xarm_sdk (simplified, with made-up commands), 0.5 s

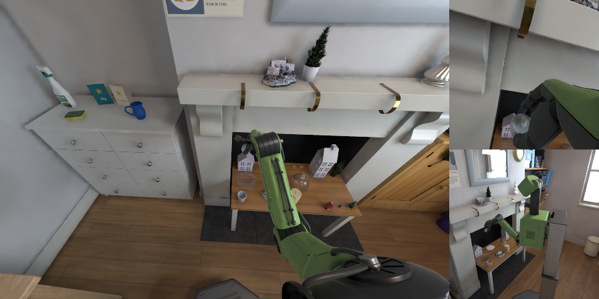R 584 -235 537, 33 19 -93, 80 -58 16, 30, tips 14 24 125, 24 69 125, 6 69 125, -10 43 56. Base. Head -14 45. Camera 129 -20 1015, 69 -17 -70, -25 -97 0
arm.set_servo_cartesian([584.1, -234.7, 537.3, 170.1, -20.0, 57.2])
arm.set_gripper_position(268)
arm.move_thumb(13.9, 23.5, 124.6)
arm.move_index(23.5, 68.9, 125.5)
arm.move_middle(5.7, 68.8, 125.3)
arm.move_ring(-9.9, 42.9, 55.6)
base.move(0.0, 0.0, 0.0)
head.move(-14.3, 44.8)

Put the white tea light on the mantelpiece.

arm.set_servo_cartesian([581.5, -180.0, 651.8, 164.6, -21.4, 67.8])
arm.set_gripper_position(136)
arm.move_thumb(15.5, 38.1, 121.6)
arm.move_index(22.5, 60.9, 123.6)
arm.move_middle(5.7, 63.8, 124.2)
arm.move_ring(-9.9, 43.0, 55.5)
head.move(-14.2, 44.7)
